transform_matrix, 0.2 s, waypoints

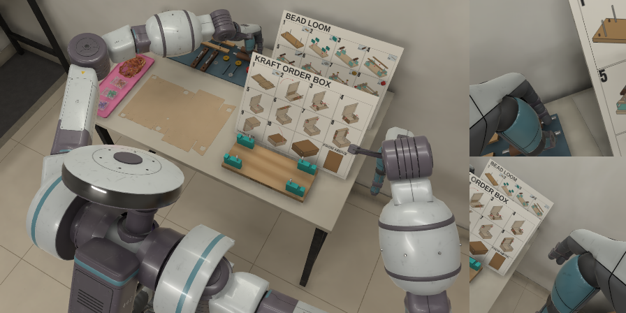R 545 -478 1127, 0 1 -100, 100 0 0, 119, tips 21 -14 152, 30 130 154, 6 130 155. L 992 99 860, 1 -26 -97, -100 -4 0, 4, tips 21 -40 153, 24 -76 155, 9 -54 93. Base. Camera -93 -442 2068, 45 28 -85, 47 -88 -5
right matrix: 0.000 1.000 -0.001 0.545 1.000 0.000 0.006 -0.478 0.006 -0.001 -1.000 1.127; gripper: 0.119; thumb: 0.021 -0.014 0.152; index: 0.030 0.130 0.154; middle: 0.006 0.130 0.155
left matrix: 0.041 -0.999 0.009 0.992 -0.964 -0.042 -0.262 0.099 0.262 0.002 -0.965 0.860; gripper: 0.004; thumb: 0.021 -0.040 0.153; index: 0.024 -0.076 0.155; middle: 0.009 -0.054 0.093
base: 0.000 0.000 0.000

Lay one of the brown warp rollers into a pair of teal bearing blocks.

right matrix: 0.000 1.000 -0.001 0.546 1.000 0.000 0.007 -0.478 0.007 -0.001 -1.000 1.127
left matrix: 0.040 -0.999 0.012 0.992 -0.964 -0.041 -0.262 0.098 0.262 -0.002 -0.965 0.860; gripper: 0.005; index: 0.023 -0.076 0.155
